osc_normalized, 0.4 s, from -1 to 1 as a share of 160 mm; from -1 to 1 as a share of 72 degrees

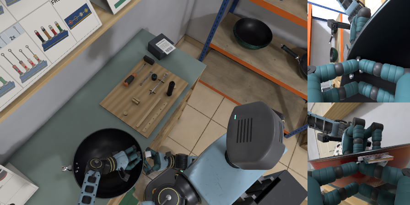R 272 190 61, 50 81 31, 87 -47 -16, 0, tips 19 -8 109, 19 8 109, -19 6 111, -19 -7 112. L 293 181 75, -19 -86 -47, -12 50 -86, 0, tips 19 7 110, 19 -7 109, -19 -6 108, -19 5 109. Base. Camera 105 348 1090, 32 -34 -88, -60 -80 9

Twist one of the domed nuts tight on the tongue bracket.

[0.000, 0.000, 0.000, 0.000, 0.000, 0.000, 1.00, 0.000, 0.000, 0.000, 0.000, 0.000, 0.000, 0.000, 0.000, 0.000, 0.000, 0.000, 0.000, -0.039, -0.020, 0.084, -0.262, -0.524, -0.261, 1.00, 0.000, -0.012, -0.010, 0.000, 0.014, -0.009, 0.000, 0.014, -0.007, 0.000, -0.013, -0.013, 0.000, 0.000, 0.000]
